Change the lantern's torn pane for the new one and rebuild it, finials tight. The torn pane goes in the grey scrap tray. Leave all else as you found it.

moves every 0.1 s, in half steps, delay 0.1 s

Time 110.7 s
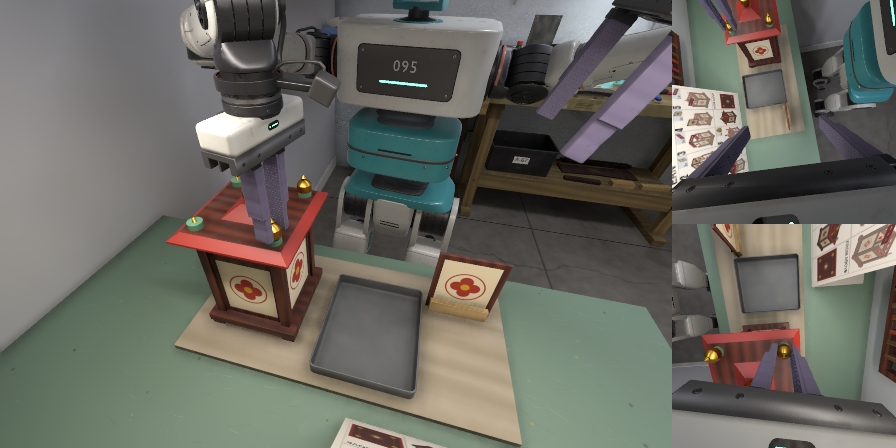C538 R474572340500600500475500403025e443522407 L566538350470595509528500596128e644511374

R498500501501382502500
R498500501501382502500
R498500501500380500500
R498498501500380500500
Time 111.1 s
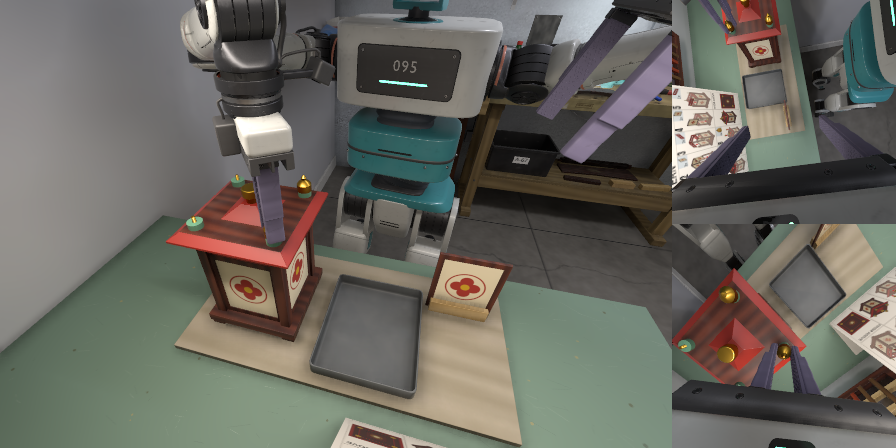C538 R474572340500600499560499420025e443523407 L566538350470595509528500596128e644511374

R500498500501382502500
R500496500501384502500
R500496500501390502500
R500496500500406500500
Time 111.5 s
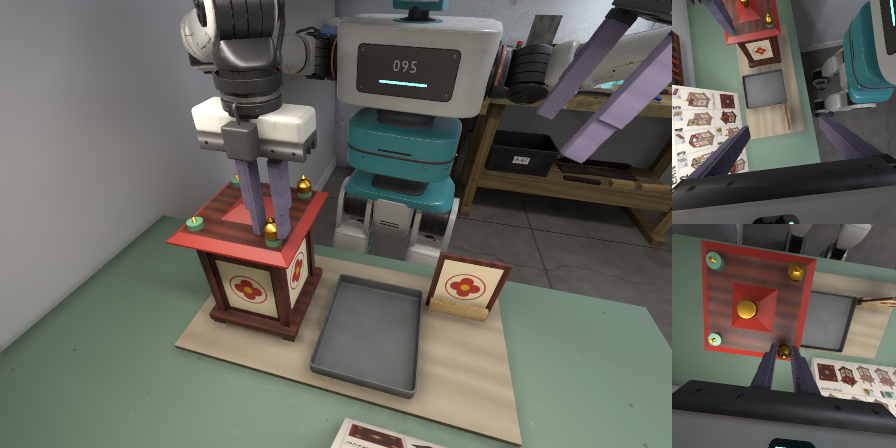C538 R474572340500600500600500494025e444523407 L566538350470595509528500596128e644511374

R500496500500444500500
R500498500500480500500
hold
hold
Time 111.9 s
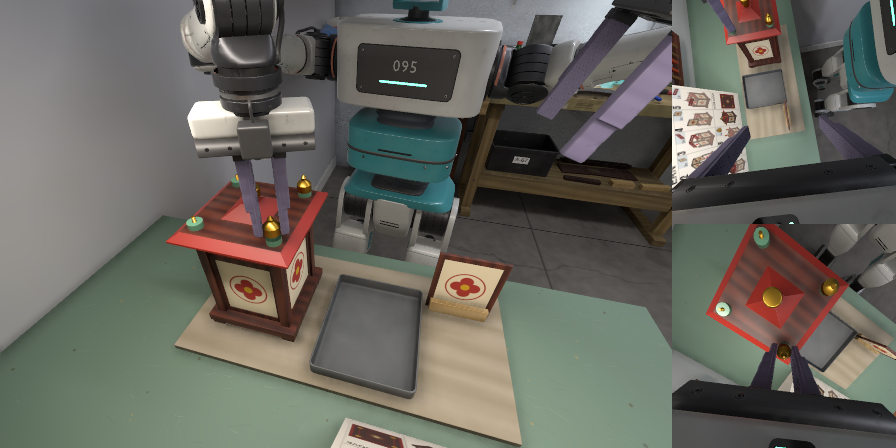C538 R474571340500600500598500519025e444523407 L566538350470595509528500596128e644511374

R500486500
R499470503500504500500
R490460515500518500500
R476460531500536500500e474464527
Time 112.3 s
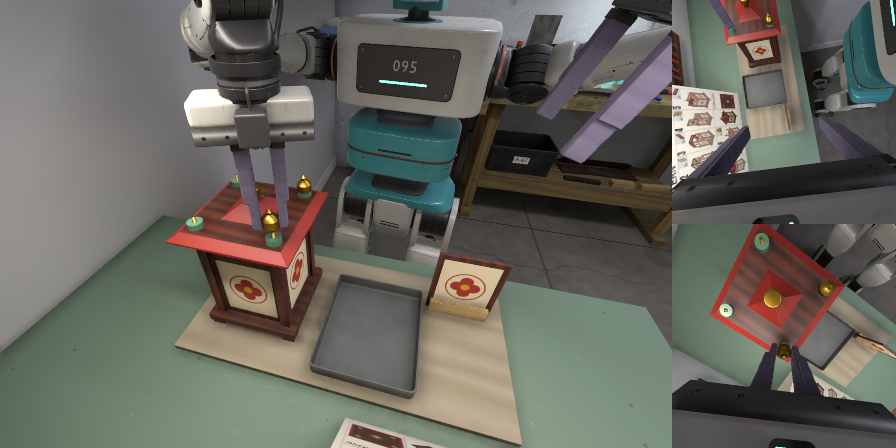C538 R473566342500600500599500513025e444521407 L566538350470595509528500596128e644511374

R455470553500564500500e446458554
R441484576500588500500e428462574
R433496587501602497500e421478585
R431502591501608497500e425492588
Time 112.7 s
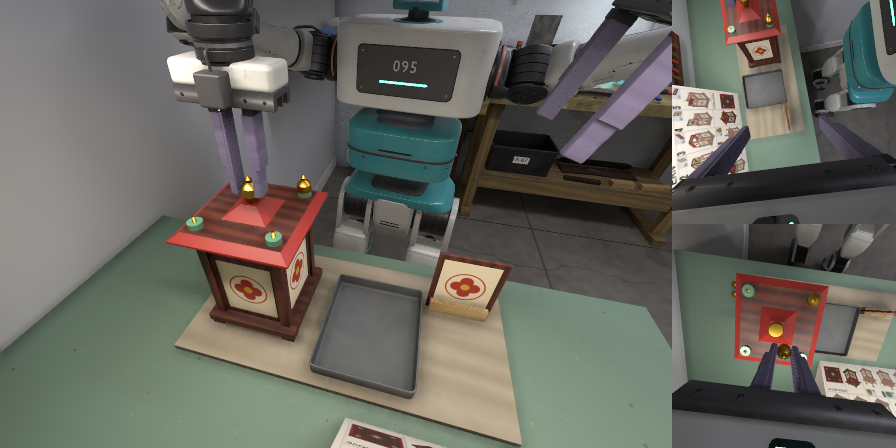C538 R462562356500600499589500455025e429513422 L566538350470595509528500596128e644511374

R431508591502610499500e432502588
R431516591502610499500e440508590
R433526590502610499500e446516593
R433534587502610499500e453520596
